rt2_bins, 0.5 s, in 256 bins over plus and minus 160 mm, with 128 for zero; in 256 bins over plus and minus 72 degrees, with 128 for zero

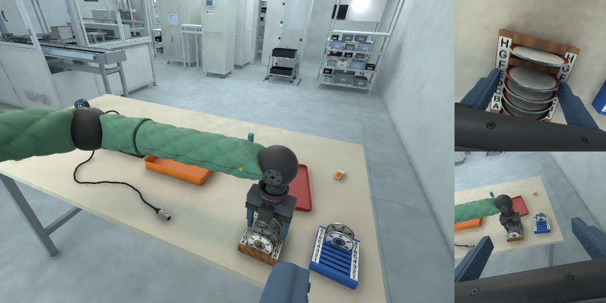R 626 -251 1267, 78 45 -42, 53 -84 7, 110. L 878 53 842, 3 2 -100, 50 -86 0, 79. Camera 565 -213 1333, 47 70 -54, 84 -55 2

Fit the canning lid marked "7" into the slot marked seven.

0 128 128 128 128 128 128 0 128 128 128 128 128 128 111
